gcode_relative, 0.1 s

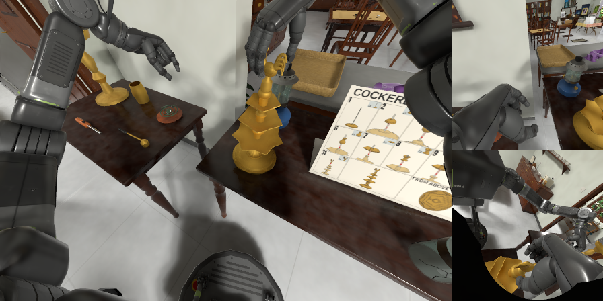R 543 -4 348, -1 0 -100, -54 84 0, 47, tips 15 16 125, 21 78 126, 4 78 125, -13 78 122, -27 80 109. L 613 294 293, -3 -50 -87, -100 7 0, 24, tips 15 -19 125, 15 -74 126, 6 -43 74, -10 -41 66, -21 -39 59. Base. Camera 169 20 501, 61 16 -78, 21 -98 -4

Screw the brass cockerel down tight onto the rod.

T1 G91 G1 X0.0 Y0.0 Z0.0 A0.0 B0.0 C0.0 S40.3
T1 M100 (thumb) 0.1 2.9 0.0
T1 M100 (index) 0.0 -3.0 0.0
T1 M100 (middle) 0.0 -2.5 0.0
T1 M100 (ring) 0.0 -2.4 0.0
T1 M100 (little) 0.0 -2.9 0.0
T2 G91 G1 X0.0 Y0.0 Z0.0 A0.0 B0.0 C0.0 S24.5
